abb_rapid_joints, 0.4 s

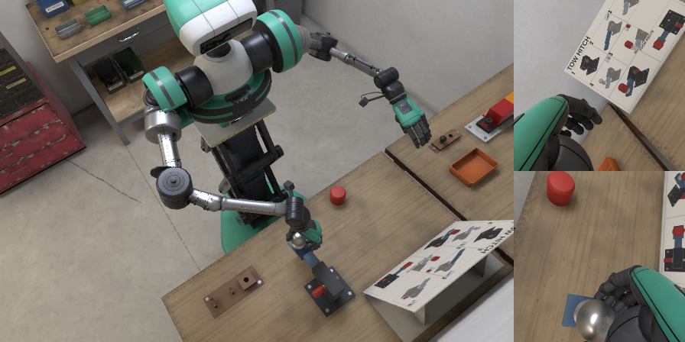R joints 83 26 -97 78 -92 68 164, 490 -73 999, -17 -41 -89, 34 83 -45, 52, tips 14 13 124, 21 80 125, 4 80 125, -13 81 122, -28 82 110. L joints -25 45 29 119 52 -48 -19, 439 441 1061, 37 19 -91, -90 30 -31, 75, tips 15 -2 124, 21 -91 125, 4 -92 125, -12 -92 122, -27 -90 109. Torso joints 406. Base. Camera 922 -332 2166, -52 21 -83, 53 84 -13
T_ROB_R: MoveAbsJ [82.7,26.1,-97.3,78.1,-91.9,68.0,164.5], vmax, fine, tool0;
T_ROB_R: g_MoveTo 51.7;
T_ROB_R: Set_thumb [14.4,13.5,124.3];
T_ROB_R: Set_index [21.0,80.0,125.4];
T_ROB_R: Set_middle [4.1,80.3,125.4];
T_ROB_R: Set_ring [-12.6,81.0,122.0];
T_ROB_R: Set_little [-27.7,82.5,109.6];
T_ROB_L: MoveAbsJ [-24.7,45.5,29.2,118.8,51.9,-47.6,-18.7], vmax, fine, tool0;
T_ROB_L: g_MoveTo 74.5;
T_ROB_L: Set_thumb [14.7,-1.9,124.0];
T_ROB_L: Set_index [20.9,-91.1,125.0];
T_ROB_L: Set_middle [3.9,-91.7,125.0];
T_ROB_L: Set_ring [-12.5,-92.2,121.5];
T_ROB_L: Set_little [-27.1,-89.7,109.0];
Set_torso [405.7];
Set_base [0.0,0.0,0.0];

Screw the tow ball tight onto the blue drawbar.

T_ROB_R: MoveAbsJ [82.3,24.7,-96.7,76.5,-88.0,70.5,138.6], vmax, fine, tool0;
T_ROB_R: g_MoveTo 51.6;
T_ROB_R: Set_thumb [15.4,13.6,124.3];
T_ROB_R: Set_index [20.9,80.0,125.5];
T_ROB_R: Set_middle [4.2,80.1,125.4];
T_ROB_R: Set_ring [-12.5,81.6,122.0];
T_ROB_R: Set_little [-27.7,82.7,109.5];
T_ROB_L: MoveAbsJ [-24.7,45.5,29.3,118.7,52.0,-47.6,-18.8], vmax, fine, tool0;
T_ROB_L: g_MoveTo 74.4;
T_ROB_L: Set_index [20.8,-91.1,125.0];
T_ROB_L: Set_middle [3.9,-91.6,124.9];
T_ROB_L: Set_ring [-12.5,-92.1,121.6];
T_ROB_L: Set_little [-27.5,-93.7,107.2];
